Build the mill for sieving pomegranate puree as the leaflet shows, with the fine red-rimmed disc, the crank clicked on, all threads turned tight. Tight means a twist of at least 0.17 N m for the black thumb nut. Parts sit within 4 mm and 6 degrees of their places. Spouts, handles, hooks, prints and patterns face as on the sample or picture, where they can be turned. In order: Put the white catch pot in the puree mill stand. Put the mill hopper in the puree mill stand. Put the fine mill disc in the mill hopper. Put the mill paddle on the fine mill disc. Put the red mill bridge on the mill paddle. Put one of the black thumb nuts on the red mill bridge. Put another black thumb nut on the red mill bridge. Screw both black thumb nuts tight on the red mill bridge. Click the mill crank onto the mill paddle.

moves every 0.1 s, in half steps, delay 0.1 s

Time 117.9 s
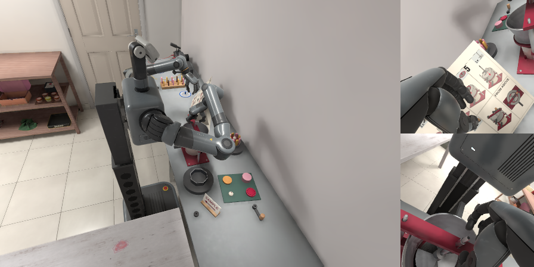C543 R510692477502600500401502486023t517520608i526573609m506544574r487540567e540661399 L500694567500600500409500542022t517472623i525434625m506434624r486434621e396671569

hold
R500498500
hold
hold
L492502511500494500500t500506500i501494500m500494500r499494500
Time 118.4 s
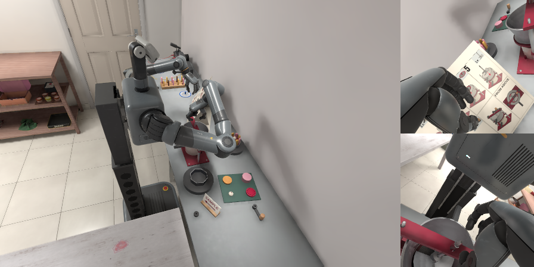C543 R511688477502600500401502486023t517520608i526573609m506544574r487540567e541659400 L501694567500600500409500542022t517472623i525434625m506434624r486434621e396671569

L484506525500484500500t500508500i501492500m500492500r499492500
L471510541500474500500
L463514552500466500500
L459516557500464500500
L461514558502464501500
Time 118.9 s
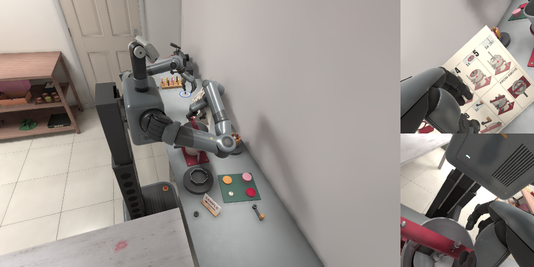C543 R510688477501600500401501486023t517520608i526573609m506544574r487540567e541659400 L494697577500600499402500521037t517480623i526426625m506427624r485426621e390674564

L462514557502462501500
L462516557500462500500
L462516557500464500500
L461514555502464501500
L459516557502464501500
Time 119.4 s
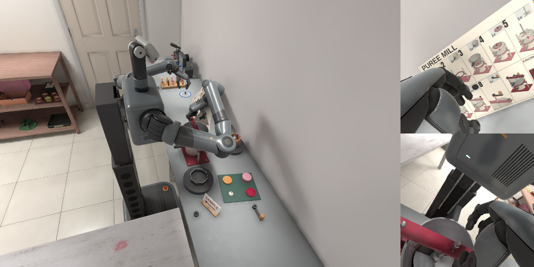C543 R510688477501600500401501486023t517520608i526573609m506544574r487540567e541659400 L483701593500600500401500486037t517480623i526426625m506427624r485426621e382678556

L459516557500464500500
L461516555500464500500
L459516554502464501500
L459514554502464501500
L458516556502462501500
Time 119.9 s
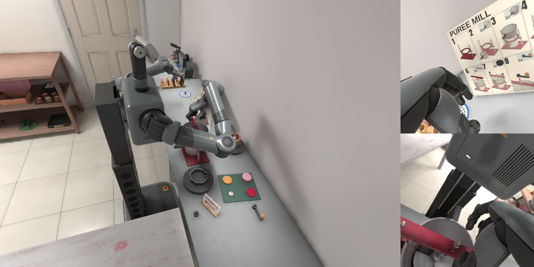C543 R510688477501600500401501486023t517520608i526573609m506544574r487540567e541659400 L471705608499600500412499453037t517480623i526426625m506427624r485426621e378680551

L458516556500462500500e494502491
L459516554500464500500
L459516554503464500500
L459516554503464500500
L457516553500464500500
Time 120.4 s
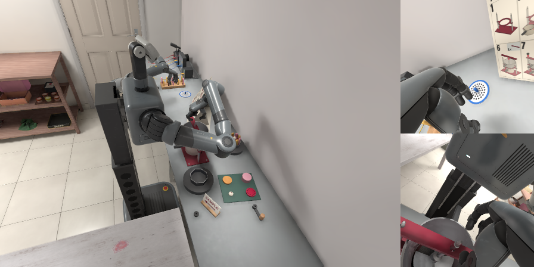C543 R510688477501600500401502486023t517520608i526573609m506544574r487540567e541659400 L459710623500600500433500425037t517480623i526426625m506427624r485426621e377682548

L456516555500462500500
L455516553502462501500
L456516552502464501500
L456516552500464500500
L456516552500464500500
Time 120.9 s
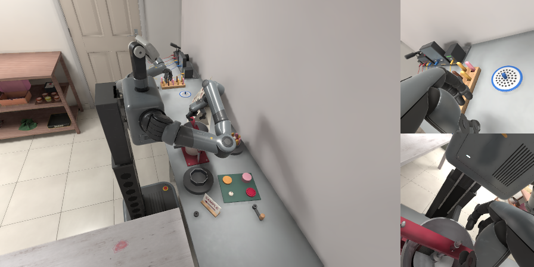C543 R510688477501600500401502486023t517520608i526573609m506544574r487540567e541659400 L447714638499600500463500407037t517480623i526426625m506427624r485426621e380684549

L456516552502464501500
L455518553502462501500e515500516
L455518553502462501500
L454516551502464501500
L454516551500464500500
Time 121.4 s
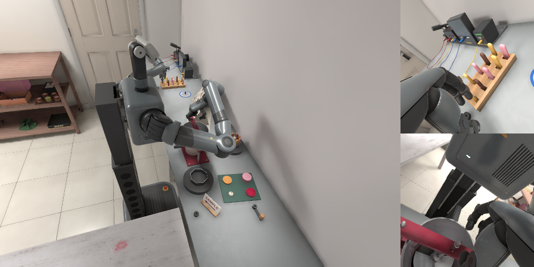C543 R510688477502600500401502486023t517520608i526573609m506544574r487540567e541659400 L434719652499600500498500400037t517480623i526426625m506427624r485426621e385686553

L455516549500464500500
L455520549502464501500
L456528545502464501500
L466542535502464501500
L476554525502462501500
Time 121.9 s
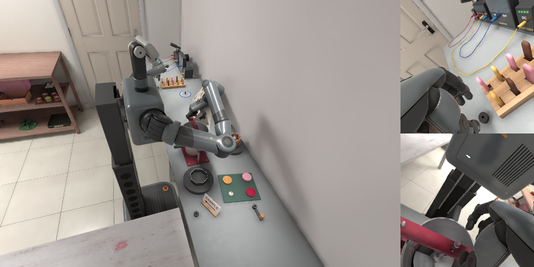C543 R510688477502600500401502486023t517520608i526573609m506544574r487540567e541659400 L422726665499600499532499405037t517480623i526426625m506427624r485426621e393686559

L484562518500464500500
L488564513500468500500e538508513
L492554507502480501500
L496538502502490501500
L498522499
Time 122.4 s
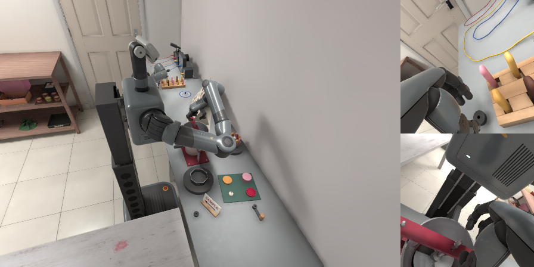C543 R511688478502600500401502486023t517520608i526573609m506544574r487540567e541659400 L418742669499600499556500417037t517480623i526426625m506427624r485426621e403689563

hold
hold
hold
L501510498
L500520497
L500528497
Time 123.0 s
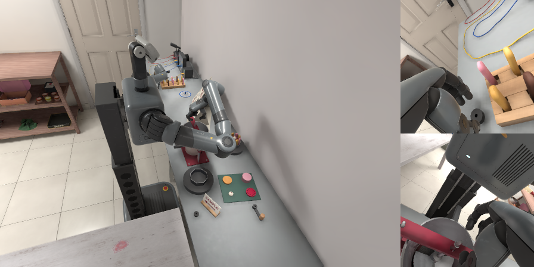C543 R510688477501600500401501486023t517520608i526573609m506544574r487540567e541659400 L418744669499600499557500418037t517480623i526426625m506427624r485426621e404690562

L500530497
L500526500
L500520500500502500500
hold
hold
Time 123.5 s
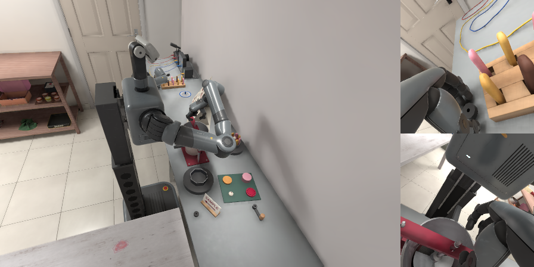C543 R510688477501600500401501486023t517520608i526573609m506544574r487540567e541659400 L418751668499600499557500418037t517480623i526426625m506427624r485426621e406691562

hold
Lt500495500i499505500m500505500r500505500
hold
L500500500t500495500i499505500r500505500
Lt500496500i499506500m500505500r500505500
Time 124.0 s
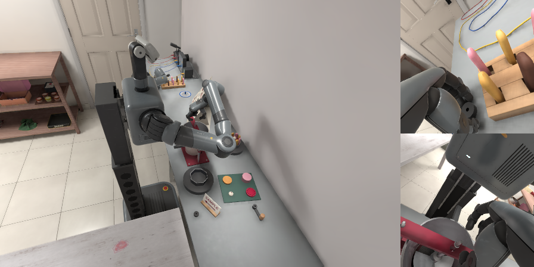C543 R510688477501600500401501486023t517520608i526573609m506544574r487540567e541659400 L418751668499600499556500417029t517476623i526430625m506431624r485430621e406691562

Li499506500r500505500
Lt500497500i499506500m500505500r500505500
Lt500500501i499506500m500505500r500505500
Lt501500500i500502499m500500499r501506500
Lt501493498i500503498m500500499
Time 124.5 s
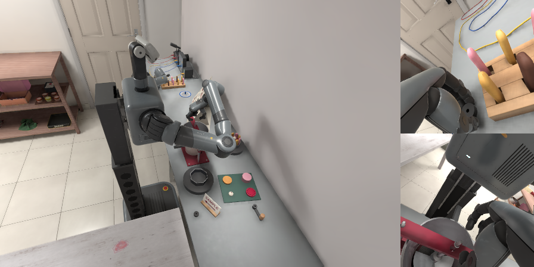C543 R510688477501600500401502486023t517520608i526573609m506544574r487540567e541659400 L418751668499600499556500417021t516475624i525438625m506436625r486438621e406691562

Lt501487496i500505498m500501499
Lt501485496i499507498m500503499
Lt501490498
L500496500m500505499r500501500
L500492500t501490498
